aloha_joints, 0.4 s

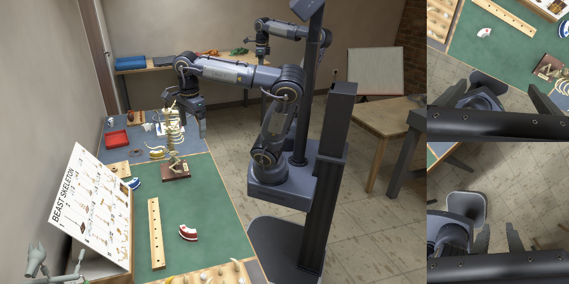R joints 34 -16 17 92 -15 96 -29, 280 -368 392, 1 0 -100, 17 -99 0, 28. L joints -4 -14 -11 90 -22 100 51, 281 381 392, -1 -1 -100, 89 -46 0, 110. Torso joints 486. Base. Camera -184 1118 849, 40 -76 -51, -90 -44 -5
[-0.064, -0.238, -0.199, 1.575, -0.392, 1.746, 0.889, 1.00, 0.585, -0.272, 0.302, 1.611, -0.256, 1.675, -0.504, 0.26, 0.486, 0.000, 0.000, 0.000]

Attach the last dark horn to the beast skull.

done
